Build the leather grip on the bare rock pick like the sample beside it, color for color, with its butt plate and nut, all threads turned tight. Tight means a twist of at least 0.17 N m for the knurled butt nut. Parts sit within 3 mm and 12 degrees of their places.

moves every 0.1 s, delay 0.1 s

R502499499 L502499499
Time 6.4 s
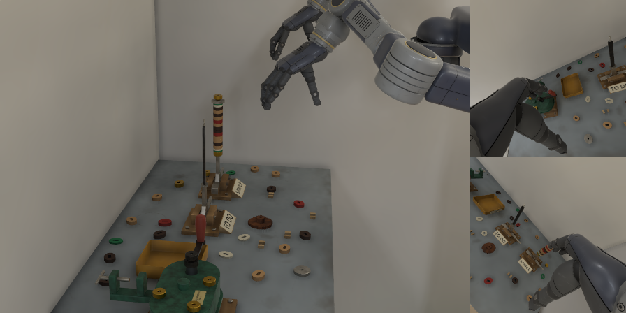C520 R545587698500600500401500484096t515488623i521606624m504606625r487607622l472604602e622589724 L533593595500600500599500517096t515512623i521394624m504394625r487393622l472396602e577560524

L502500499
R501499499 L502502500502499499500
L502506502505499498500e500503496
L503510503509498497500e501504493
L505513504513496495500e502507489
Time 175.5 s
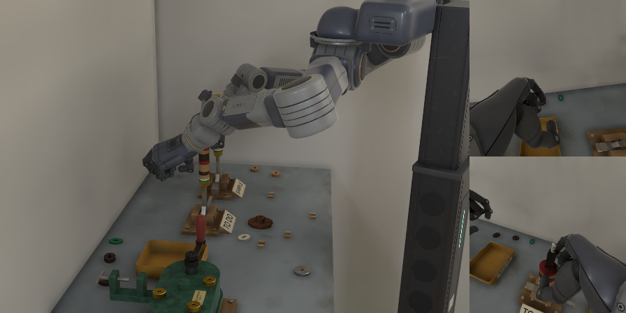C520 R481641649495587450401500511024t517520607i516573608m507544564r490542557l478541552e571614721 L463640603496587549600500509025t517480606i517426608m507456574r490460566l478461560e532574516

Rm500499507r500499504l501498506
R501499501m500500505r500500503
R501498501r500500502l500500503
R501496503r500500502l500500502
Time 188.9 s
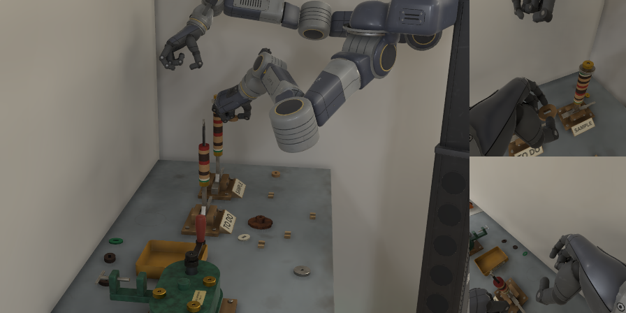C520 R466596684513587452404500474024t516520607i517574607m507544574r490540566l479539559e561566720 L499624670509587549598500481014t517473607i517435608m507455563r490457556l478458551e535595564

L482475462500499500500e524477475
L479481461500499500500e525484479
L478489461500499500500e524490484
L478495464e521496488
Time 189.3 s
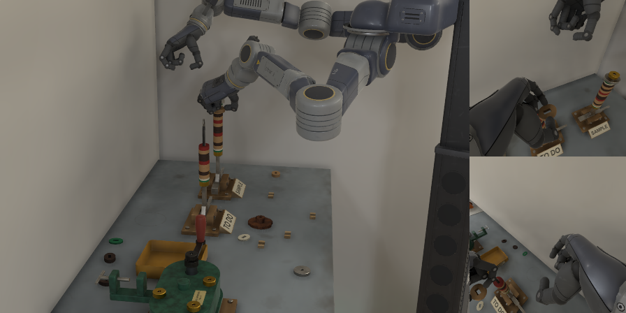C520 R466596684513587452404500474024t516520607i517574607m507544574r490540566l479539559e561566720 L489616653509587549598500482014t517473607i517435608m507455563r490457556l478458551e546587554

L480499469500499500500e515500493
L487501478e510500495
L493500487
L498500495
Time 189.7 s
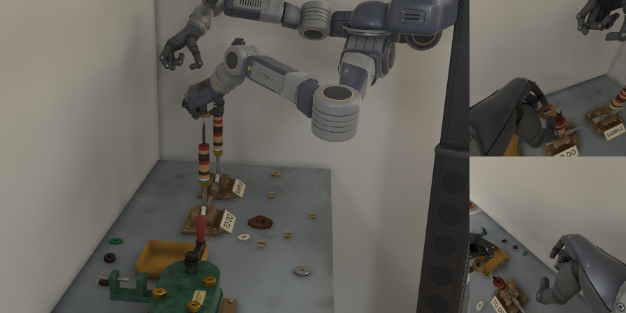C520 R466596684513587452404500474024t516520607i517574607m507544574r490540566l479539559e561566720 L482616643508587549599500483014t517473607i517435608m507455563r490457556l478458551e552586551

L500500499
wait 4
L502499501
hold
L502499501
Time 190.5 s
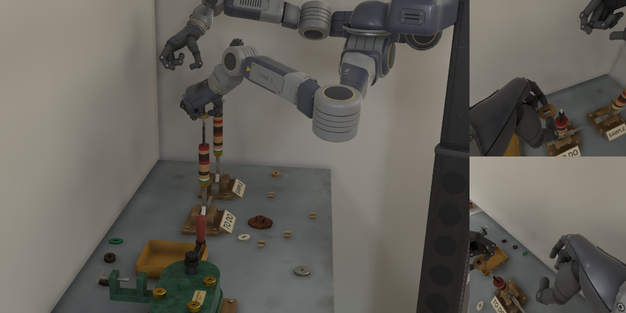C520 R466596684513587452404500474024t516520607i517574607m507544574r490540566l479539559e561566720 L482616643508587549599500483014t517473607i517435608m507455563r490457556l478458551e552587551

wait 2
L502499503
L502499506
L501499512500501500500
L501500516501502500500
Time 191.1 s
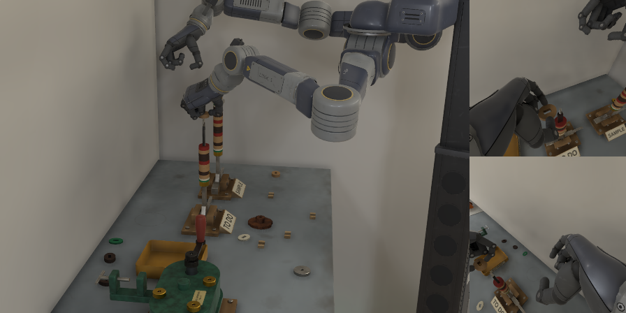C520 R466596684513587452404500474024t516520607i517574607m507544574r490540566l479539559e561566720 L482616644508587549599500483014t517473607i517435608m507455563r490457556l478458551e549587552

L501501515
L501504513500501500500
L501507508
L502510504
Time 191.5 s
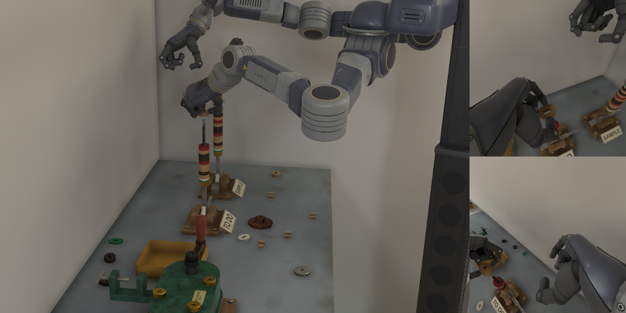C520 R466596684513587452404500474024t516520607i517574607m507544574r490540566l479539559e561566720 L481618651510586549598500480014t517473607i517435608m507455563r490457556l478458551e545588555

L502511501
L502511500
L502513500e501504501
L501514500
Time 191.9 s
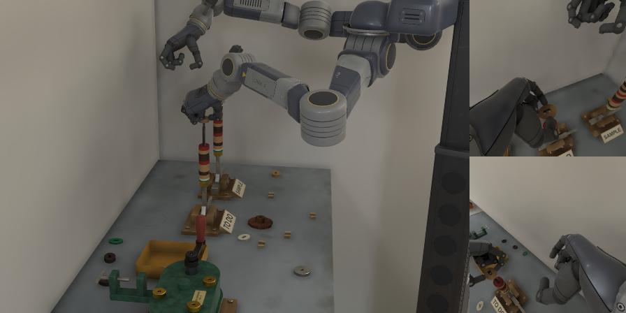C520 R466596684513587452404500474024t516520607i517574607m507544574r490540566l479539559e561566720 L482623651510586549598500480014t517473607i517435608m507455563r490457556l478458551e546591555

L501519500
L502523500t499494497
L502524500
L501522501
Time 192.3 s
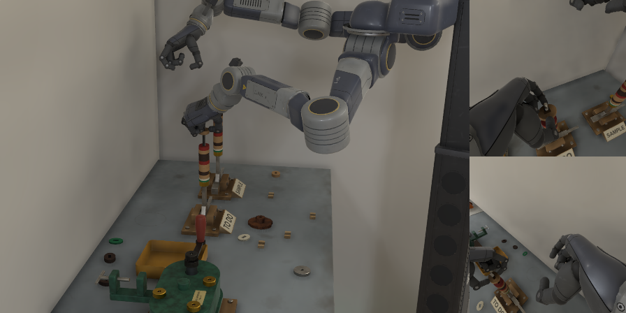C520 R466596684513587452404500474024t516520607i517574607m507544574r490540566l479539559e561566720 L482632651510586549598500481014t517473607i517435608m507455563r490457556l478458551e549597556

L501514501
L502506500
L502502500
hold
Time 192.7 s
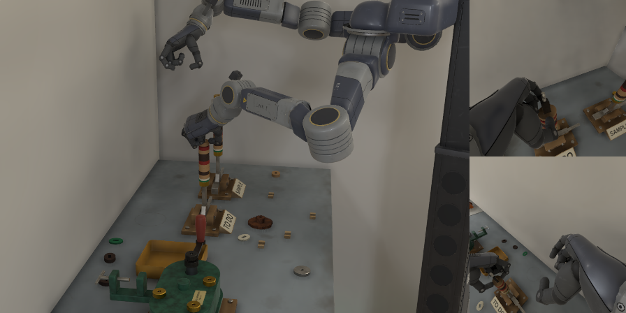C520 R466596684513587452404500474024t516520607i517574607m507544574r490540566l479539559e561566720 L482638651510586549598500481014t517473607i517435608m507455563r490457556l478458551e550599557

hold
Lt500497499i501504499
Lt500500501i500501500
Lt500502500i500498500
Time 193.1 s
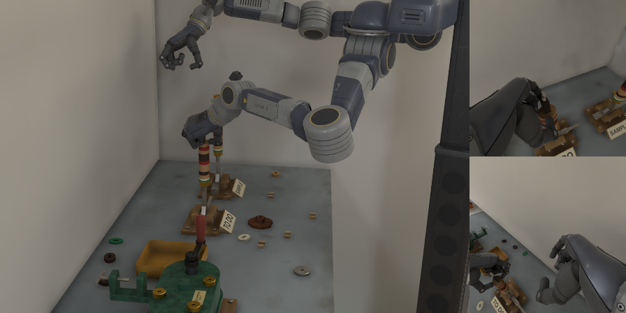C520 R466596684513587452404500474024t516520607i517574607m507544574r490540566l479539559e561566720 L482638651510586549598500481014t517473607i518435608m507455563r490457556l478458551e549599557

Lt499503500i499497499
Lt499505501i499496500
Lt499507500i499492500m500501503r500501502l500501501
Lt500504499i499494500m500501507r500504504l500500503
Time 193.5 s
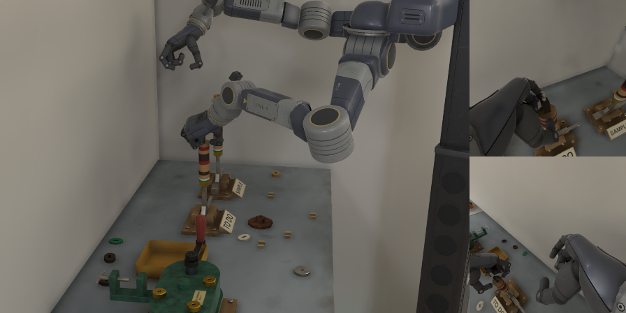C520 R466596684513587452404500474024t516520607i517574607m507544574r490540566l479539559e561566720 L482638651510587549598500481022t516479608i517429608m507455564r490457556l478458551e549599557

Lm500502507r500501505l500501504
Lm500500506r500501503l501503504
Lm500500504r500499504l501502505
L501498499m500499503r500499504
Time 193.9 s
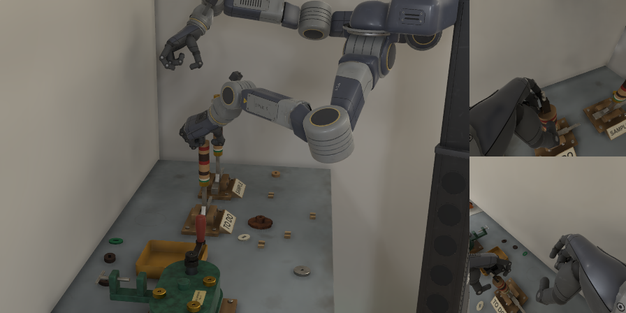C520 R466596684513587452404500474024t516520607i517574607m507544574r490540566l479539559e561566720 L482638651510586549598500481025t516481606i516426608m507457572r490459561l478461557e549599557

L501497498r500499503
L500494495r500500502l501500501e499492497
L499491492m500500501
L494493486r500501501
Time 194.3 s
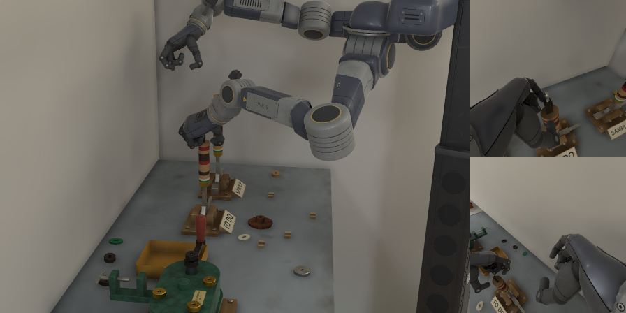C520 R466596684513587452404500474024t516520607i517574607m507544574r490540566l479539559e561566720 L481636649510586549598500481025t516481606i516426608m507456574r490459565l479461559e550597555

L488498479r500501501
L482504472500499500500
L476511466500498500500
L474512462500497500500e503500499
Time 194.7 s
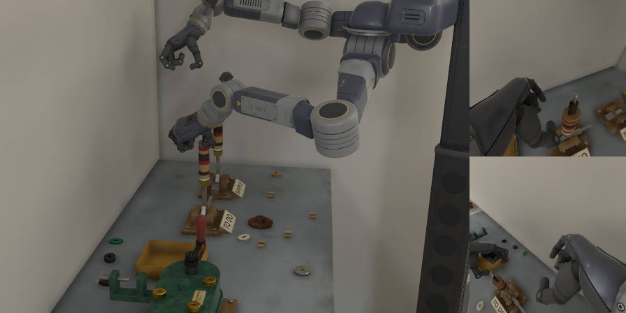C520 R466596684513587452404500474024t516520607i517574607m507544574r490540566l479539559e561566720 L472638637509586549598500482025t516481606i516426608m507456574r490460566l479461559e553596554

L474508458499494500500
L476502456497491501500
L478497456496489501500e501493497
L476496457495487500500e496488497
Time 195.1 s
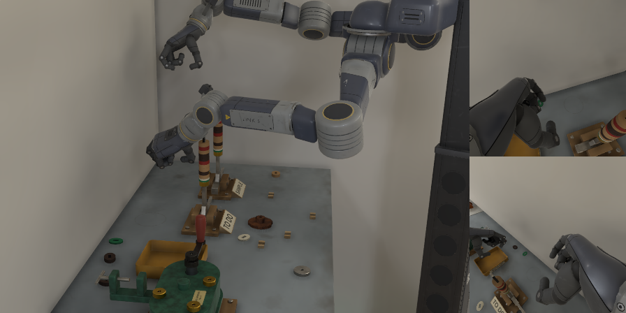C520 R466596684513587452404500474024t516520607i517574607m507544574r490540566l479539559e561566720 L462640620504588548600500492025t516481606i516426608m507456574r490460566l479461559e554596553

L474499459495486500500e492490500
L472504464495484500500e487493503
L469509468494483500500e482494506
L468512470494483499500e478495509
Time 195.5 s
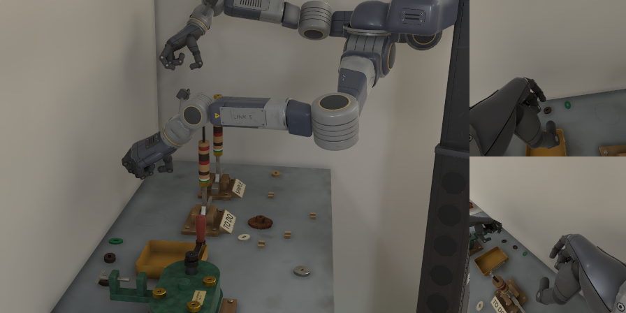C520 R466596684513587452404500474024t516520607i517574607m507544574r490540566l479539559e561566720 L447642601493591540598499518025t516481606i516426608m507456574r490460566l479461559e549591553

L468512471495482499500e475496512
L467513471495482499500e473498515
L467513471495482499500e471499518
L472516473496482499500e471502520
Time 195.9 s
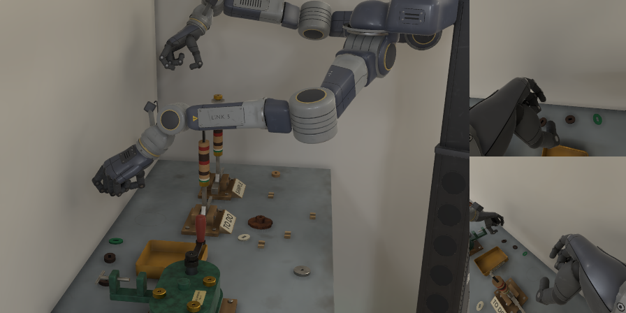C520 R466596684513587452404500474024t516520607i517574607m507544574r490540566l479539559e561566721 L432648587486594531590499543025t516481606i516426608m507456574r490460566l479461559e538590559

L479522475497482499500e477506520
L489531479499482500500e483512518
L500539483501482502500e492520514
L509545485502482503500e500525511
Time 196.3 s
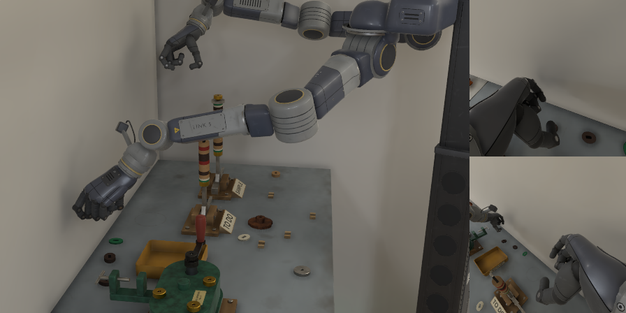C520 R466596684513587452404500474024t516520607i517574607m507544574r490540566l479539559e561566721 L425659578480595525578499563025t516481606i516426608m507456574r490460566l479461559e532592565

L513549487502483504500e503527512
L514547488502484504500e503527513
L513542490502485503500e501525515
L510532493502489503500e499519514
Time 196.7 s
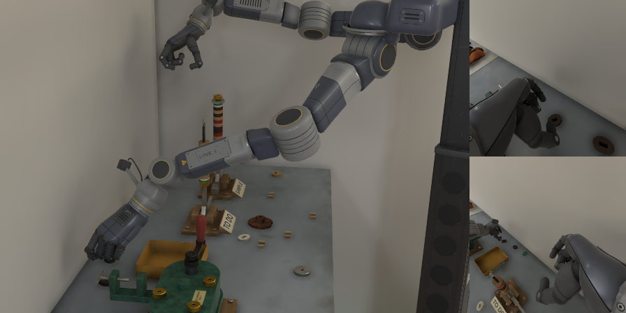C520 R466596684513587452404500474024t516520607i517574607m507544574r490540566l479539559e561566721 L430682571469592522557500582025t516481606i516426608m507456574r490460566l479461559e534606571

L507520496501493502500
L504510497500496501500
hold
L502499501
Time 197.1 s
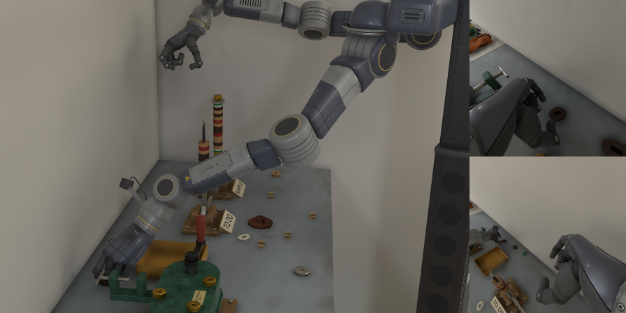C520 R466596684513587452404500474024t516520607i517574607m507544574r490540566l479539559e561566721 L431688570466592521551500586025t516481606i516426608m507456574r490460566l479461559e534609574

hold
L502498500
L501499501500499500500
L499502502
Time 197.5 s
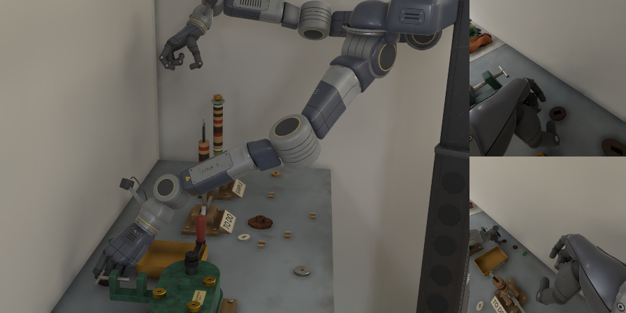C520 R466596684513587452404500474024t516520607i517574607m507544574r490540566l479539559e561566721 L431688570465592520551500586025t516481606i516426608m507456574r490460566l479461559e534609574

L498506503500498501500
L496509504501497501500
L495510505
L496510504500499500500
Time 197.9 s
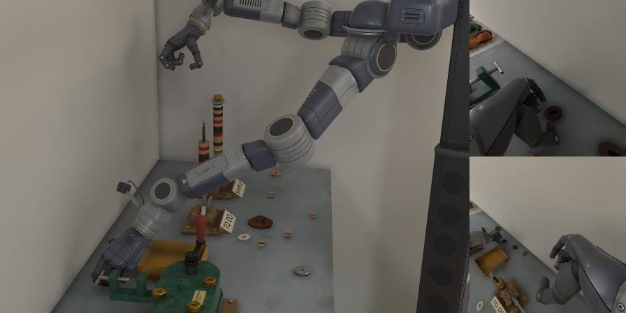C520 R466596684513587452404500474024t516520607i517574607m507544574r490540566l479539559e561566721 L429693571464591520548499587025t516481606i516426608m507456574r490460566l479461559e531611579

L497507503
L499504502
hold
L502499501
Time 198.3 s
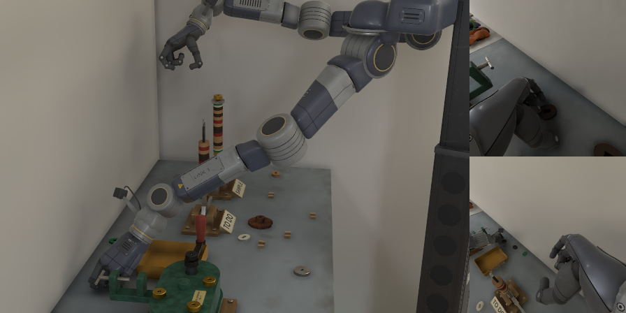C520 R466596684513587452404500474024t516520607i517574607m507544574r490540566l479539559e561566721 L427695572464591520548500588025t516481606i516426608m507456574r490460566l479461559e528611583

Lt501496500i501505500
hold
Li501505500
Li500505500
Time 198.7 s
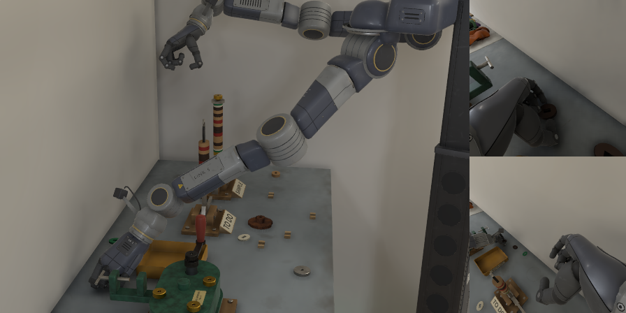C520 R466596684513587452404500474024t516520607i517574607m507544574r490540566l479539559e561566721 L427695572464591520548500588019t517477606i517431608m507456574r490460566l479461559e528612583

Lt500497500i500505500
Li500505500
Lt501496500i501505500
Lt500500499i500502498
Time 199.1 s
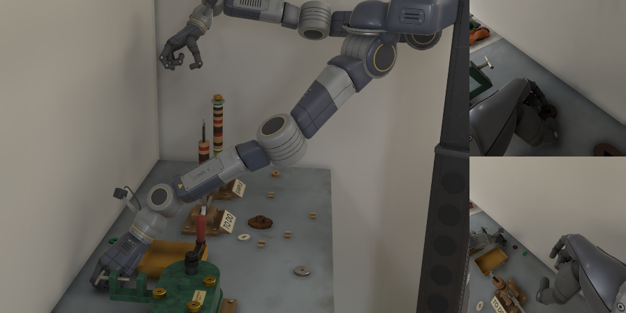C520 R466596684513587452404500474024t516520607i517574607m507544574r490540566l479539559e561566721 L427695572464591520548500588015t517475607i517435609m507456574r490460566l479461559e528611583

Lt500497498i501504497m500500498r500500498l500500499
Lt500495498i501505497m500500497r500500497l500500497
Lm500500497r500500497l501500497
Lt500495498i501507498m500500497r500500497
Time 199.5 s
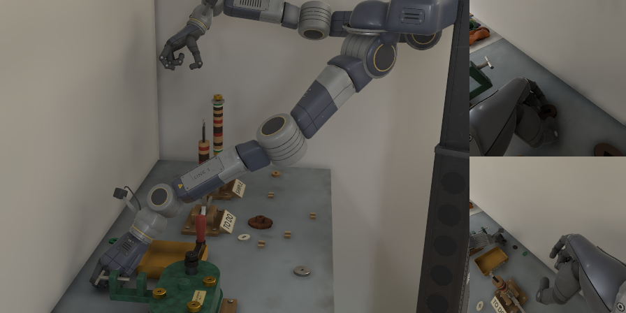C520 R466596684513587452404500474024t516520607i517574607m507544574r490540566l479539559e561566721 L427695572464591520548500588014t517474607i518435608m507456571r490460563l479461557e528611583

Lt500495498i501508497m500500497r500500497l501499498
Lm500500497l500500498
Lm500500497r500500497l500500498
Lm500500497l500500498
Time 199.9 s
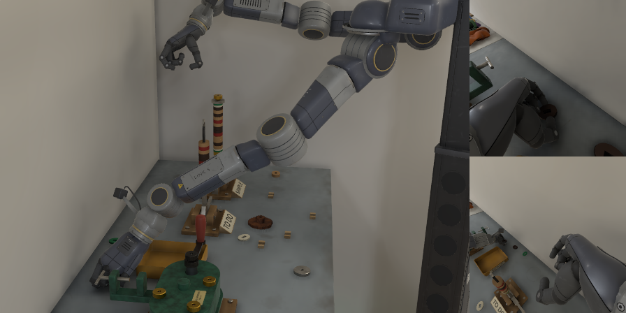C520 R466596684513587452404500474024t516520607i517574607m507544574r490540566l479539559e561566721 L427695572464591520548500588013t518474607i517435608m507456568r490460560l479461554e528611583

L502496500
L502492500m500500497r500499498l500499498
L502485501
L503479502
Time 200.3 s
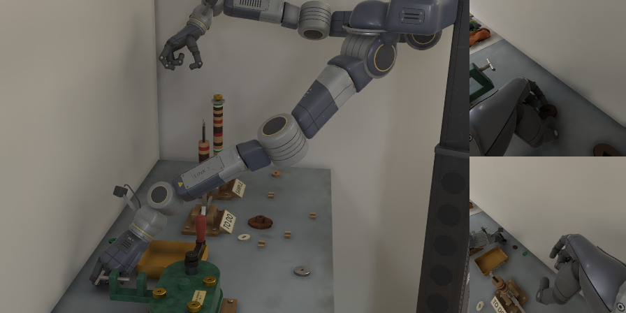C520 R466596684513587452404500474024t516520607i517574607m507544574r490540566l479539559e561566721 L427693572464591520548500588013t518474607i517435608m507456565r490459558l479460552e529611582

L506474508500503500500m500499498r499499499l500499499e508491481
L510471515500506500500e512490477
L514468523500509500500e516490476
L518466530500511500500t499495497r500499499l500499500e517491478
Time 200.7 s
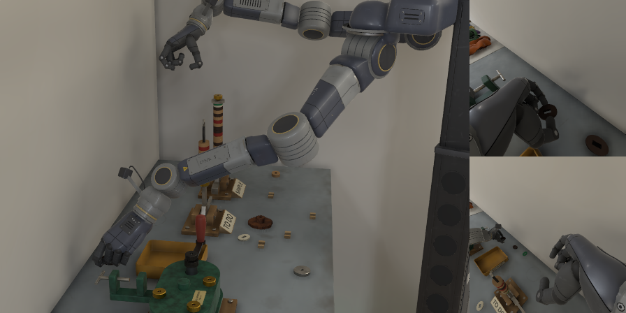C520 R466596684513587452404500474024t516520607i517574607m507544574r490540566l479539559e561566720 L431680578466591522555500584014t518474607i517435608m507455562r490458557l478459551e535607570

L522465534500513500500e517490479
L524466537500515500500e516488481
L526466536501516500500e515486482
L527466535501516500500e514486484
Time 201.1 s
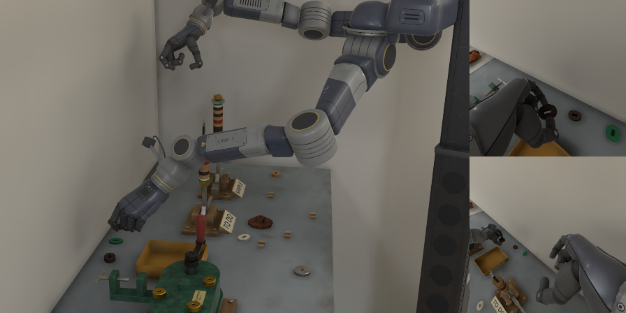C520 R466596684513587452404500474024t516520607i517574607m507544574r490540566l479539559e561566720 L441665594471591529571500570014t517473607i517435608m507455562r490458556l478458551e544602561

L529466534500516499500e512483485
L529466534500516499500e509481487
L529466534500516500500e507479488
L529466534501516500500e506478489
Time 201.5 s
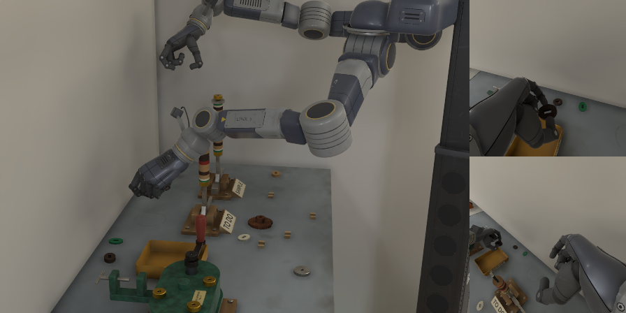C520 R466596684513587452404500474024t516520607i517574607m507544574r490540566l479539559e561566720 L454651608479591534586501552014t517473607i517435608m507455562r490458556l478458551e549594555

L529466534501516500500e504480492
L529466534500516500500e502478493
L529466534500515500500e499477495
L529466534500515499500e497477496
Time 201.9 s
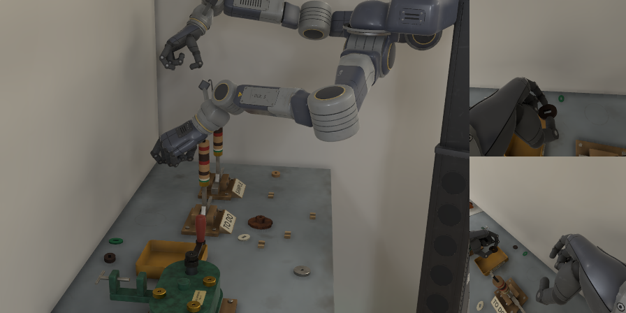C520 R466596684513587452404500474024t516520607i517574607m507544574r490540566l479539559e561566720 L467636623487591538595501530014t517473607i517435608m507455562r490458556l478458551e550584551

L529466534500515499500e495477498
L529466533501515500500e495477500
L526469530501512500500e493480502
L522473525500509500500e492483502
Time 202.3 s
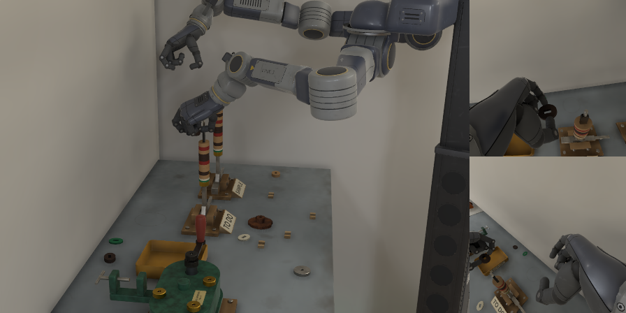C520 R466596684513587452404500474024t516520607i517574607m507544574r490540566l479539559e561566720 L479622637496591540599500510014t517473607i517435608m507455562r490458556l478458551e549574551

L516481518500506500500
L510488511
L505494505501501500500
L502498501
